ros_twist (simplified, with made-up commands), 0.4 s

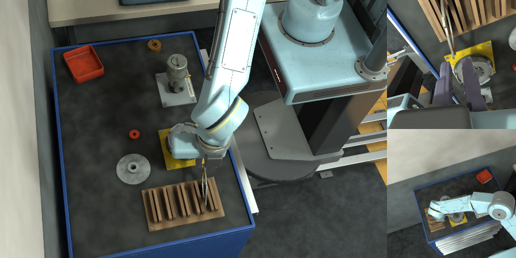R 470 412 116, 1 -1 -100, 99 -17 1, 13. Camera 653 800 935, -18 -49 -85, -97 23 7

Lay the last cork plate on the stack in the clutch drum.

twist: {linear: {x: 0.003, y: -0.002, z: -0.039}, angular: {x: 0.02, y: 0.01, z: 0.02}}
gripper: {position: 0.013}
